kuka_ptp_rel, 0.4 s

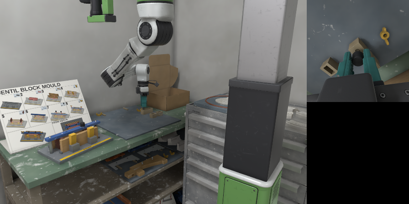R joints 0 53 76 75 -51 -92 -124, 709 -362 73, 0 0 -100, 80 -59 0, 22. Torso joints 576. Base. Camera -297 795 515, 60 -75 -27, -78 -62 0

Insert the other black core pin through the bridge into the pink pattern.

PTP_REL {A1 -0.06, A2 0.30, A3 -0.26, A4 0.56, A5 -0.23, A6 -0.65, A7 -0.23}
GRIP(0.1)
